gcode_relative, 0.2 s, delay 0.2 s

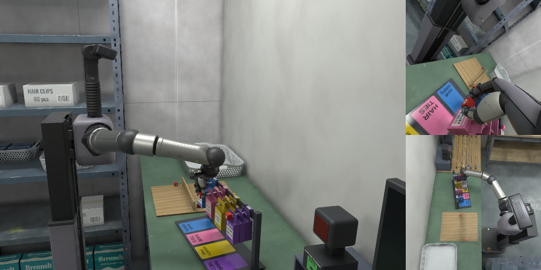R 450 -413 191, 3 1 -100, -18 98 1, 13, tips 12 26 104, 19 51 105, 6 52 105, -8 36 47. Base. Camera 207 -1529 721, 21 94 -26, 98 -21 1

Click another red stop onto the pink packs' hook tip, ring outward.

G91 G1 X2.0 Y0.8 Z0.1 A-0.6 B0.4 C-2.0 S0.0
